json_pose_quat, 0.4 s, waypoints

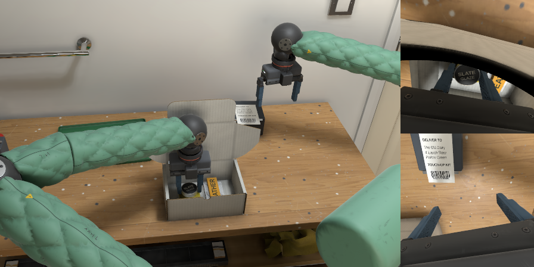R 776 -151 186, 0 0 -100, 0 -100 0, 110. L 606 179 44, 0 0 -100, -16 -99 0, 47. Base. Camera -259 436 952, 75 -24 -62, -29 -96 3
{"right": {"position": [0.776, -0.151, 0.186], "rotation": [0.001, 1.000, 0.000, -0.001], "gripper": 0.110}, "left": {"position": [0.606, 0.179, 0.044], "rotation": [0.002, 0.997, -0.078, 0.000], "gripper": 0.047}, "base": [0.000, 0.000, 0.000]}

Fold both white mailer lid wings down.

{"right": {"position": [0.776, -0.151, 0.190]}, "left": {"position": [0.607, 0.179, 0.048], "gripper": 0.059}}
